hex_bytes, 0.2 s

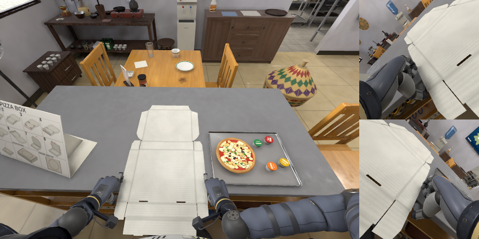R 120 675 165, -2 98 17, -16 -18 97, 29, tips 17 17 107, 16 77 107, 6 43 74, -10 40 66, -21 39 60. L -261 676 171, 3 98 17, -20 18 -96, 28, tips 18 -17 107, 16 -77 107, 6 -44 74, -10 -40 66, -21 -39 59. Base. Camera 677, 0 77 64, 100 0 0

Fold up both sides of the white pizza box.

7DE7F6804800800800B288008008008008008008008008008008008008008008007D68007FA800800800B43800800800800800800800800800800800800800800800800800800
